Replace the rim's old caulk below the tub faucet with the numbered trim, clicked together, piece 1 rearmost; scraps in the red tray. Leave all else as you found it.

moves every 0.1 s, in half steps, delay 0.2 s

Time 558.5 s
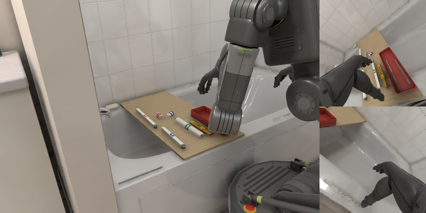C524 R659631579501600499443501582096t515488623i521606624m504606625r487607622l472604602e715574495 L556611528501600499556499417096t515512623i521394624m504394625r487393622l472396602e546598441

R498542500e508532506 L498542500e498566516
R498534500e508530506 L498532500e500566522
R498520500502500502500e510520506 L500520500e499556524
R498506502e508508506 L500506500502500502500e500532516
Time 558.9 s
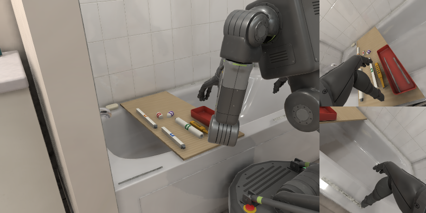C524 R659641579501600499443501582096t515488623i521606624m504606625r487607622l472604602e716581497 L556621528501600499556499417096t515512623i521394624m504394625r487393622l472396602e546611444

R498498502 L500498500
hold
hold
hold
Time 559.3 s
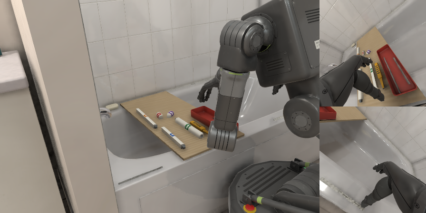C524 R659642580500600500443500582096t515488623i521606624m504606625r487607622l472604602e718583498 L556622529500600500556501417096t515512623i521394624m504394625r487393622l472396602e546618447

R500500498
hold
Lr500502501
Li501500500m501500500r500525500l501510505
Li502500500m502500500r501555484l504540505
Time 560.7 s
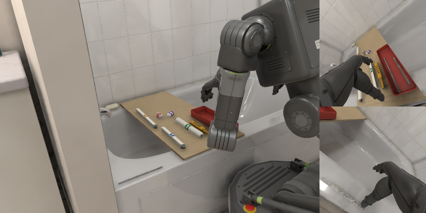C524 R659642580500600500443500582096t515488623i521606624m504606625r487607622l472604602e718583498 L556622529500600500556500417096t515512623i523394624m506394625r490460567l479462562e546618447

Ri502500500r502441459l507438483
Rr502463446l506449456
Rr501488463l503476456
Rl500498474
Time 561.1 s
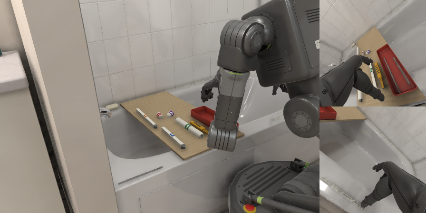C524 R659642580500600500443500582096t515488623i523605624m506606625r489545593l477549598e718583498 L556622529500600500556500417096t515512623i523394624m506394625r490460566l479461560e546618447

Rr501500496l500500494
R500500496t500503501i500494501m500497500l500501497 L496498498t500497501i500506501m500503500
R498506486t500509501i500488501m500491500 L484498500t500491501i500512501m500509500
R497514470t500511501i501486501m500488500 L464498503500502500500t500488501i501514501m500512500
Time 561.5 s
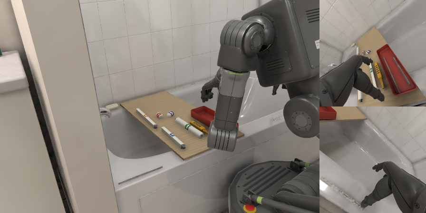C524 R659642580500600500443500582096t515488623i523605624m506606625r490540567l478538562e718583498 L556622529500600500556500417096t515512623i523395624m506394625r490460566l479461560e546618447

R493528444500502500500t500511500i501488500m500488500 L432500507t500489500i501512500m500512500
R492538426500506500500t500511500i500489500m500488500 L404500506500504500500t500489500i500511500m500512500
R492540422500514500500t500512500i500489500m501488500 L380500497500506498500t500487500i500511500m500512500
R493532434502520500500t500514500i500489500m501488500 L370498485502508500500t500486500i500511500m500512500
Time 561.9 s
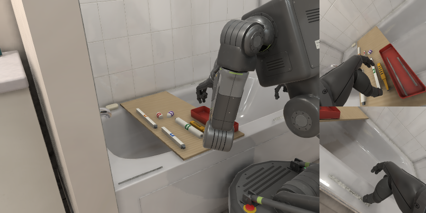C524 R658646573500600500444500583075t515501624i524588626m506593625r490540566l478539560e716583493 L547622530500600500555500417074t515499624i524412626m506408625r490460566l479461560e542617446

R497520458500516500500t500512500i500488500m500488500 L375498463502506500500t500488500i500512500m500512500e423466430
R498510478500510500500t500511500i500488500m500488500 L385500444500506500500t500490500i500512500m500512500
Rt500510500i500494500m500488500 L396500424500506500500t500491500i500506500m500512500
Rt500509500i500494500m500495500 L404500412500506500500t500491500i500506500m500505500
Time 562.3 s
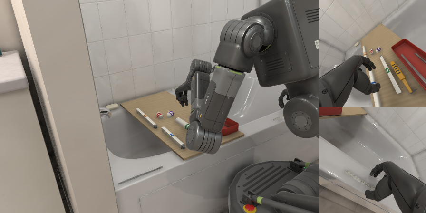C524 R657652562500600500453500588045t515516624i524574626m506577625r490540566l478539560e708585476 L524622526500600500552500414043t515484624i524426626m506423625r490460566l479461560e529613438

Rt500503500m500495500 L410498400500506500500t500497500m500505500
Rt500503500 L414498394t500497500
Rt500503499i500497499m500497499l501500499 L418498388t500497499i500503499m500503499
Rt501513497i499494498m500494498r500500498l501500498 L420500384t501487497i499506498m500506498r500500498l500499498e521418378
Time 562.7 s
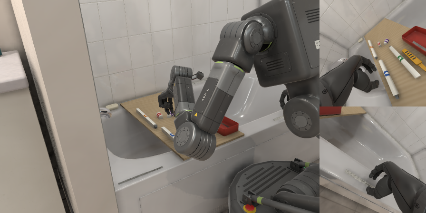C524 R657652562500600500454500589028t515525624i524567626m506569625r490540566l478539560e707586475 L507623512500600500548500413028t515475624i524433626m506431625r490460566l479461560e519602417

Rt500503500i500499500m500498500r499500500l500500499 L423502376t500497500i500501500m500502500r499500500l500499500e542424389
Rt500498501i500503501m500501501 L425510374500500500500t500492498i499503499m500504499r500500498l500500498e556436405
R500500500r500500501l500500501 L423524374t499505501i500496501m501497501r500500501l500500501e558448423
Ri500502500 L424540382
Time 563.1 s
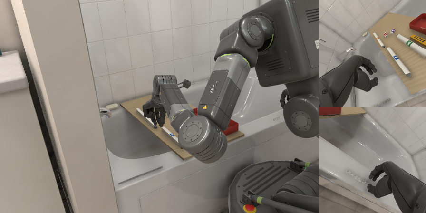C524 R657652562500600500454500589017t516532623i523563625m506564625r490540565l479539559e707586475 L490623487501600500547500412016t516468623i523437625m506436625r490460565l479461559e522587394

L428560396l500500501
L440576417t500503501
L457588441
L477588465
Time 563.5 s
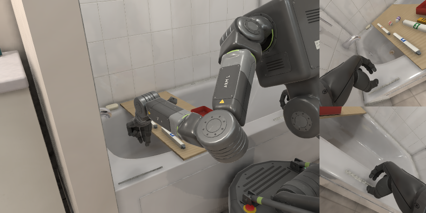C524 R657652561500600500454500589024t515527624i524566625m506566625r490540566l479539560e707586475 L476631466501600501547500412022t515472624i523434625m507434625r490460566l479461560e531578382

L490580484
L498566496
L500544500
L502526502
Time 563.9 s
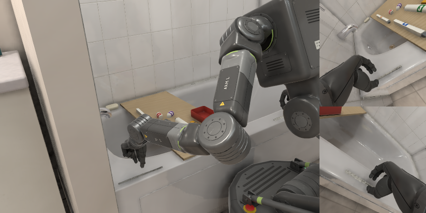C524 R657652561500600500454500589024t515527624i524566625m506566625r490540566l479539560e707586475 L472646460501600500548500412024t515473624i523434625m507434625r490460566l478461560e533580382

L500510500
hold
L500500500
hold
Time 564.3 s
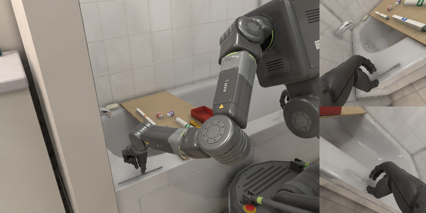C524 R657652561500600500454500589024t515527624i524566625m506566625r490540566l479539560e707586475 L472653460500600500548500412024t515473624i523434625m507434625r490460566l478461560e533582384

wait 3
R502500500 L502496502
hold
hold
R502500502 L502498500
hold
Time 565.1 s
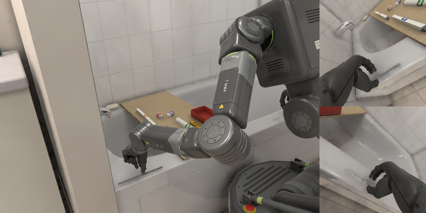C524 R657652561500600500454500589024t515527624i524566625m506566625r490540566l479539560e707586475 L472653460500600500548500412024t515473624i523434625m507434625r490460566l478461560e533583384

hold
R500502502 L500500502
R500506502500502500500 L500504506500502500500
R500518502 L500516510500504502500
R500532502t500501500m500499500 L500530510t500499500
